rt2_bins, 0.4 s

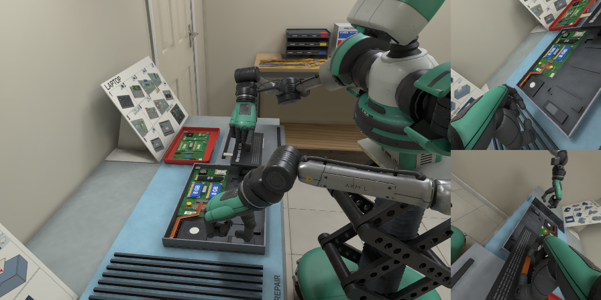R 451 -83 880, 0 0 -100, 24 97 0, 22, tips 16 21 107, 17 71 108, 6 45 63, -10 42 56, -22 42 51. L 553 286 876, -1 0 -100, -84 55 1, 11, tips 18 -29 106, 17 -66 108, 7 -43 75, -10 -40 66, -22 -39 59. Base. Camera 606 769 1330, -9 -88 -47, -99 11 -2

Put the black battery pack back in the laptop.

0 147 202 128 128 128 128 238 128 128 128 128 128 128 128 128 128 128 128 128 128 128 128 128 128 128 128 128 128 228 128 128 128 128 128 128 128 128 128 128 128 128 128 128 128 128 128 128
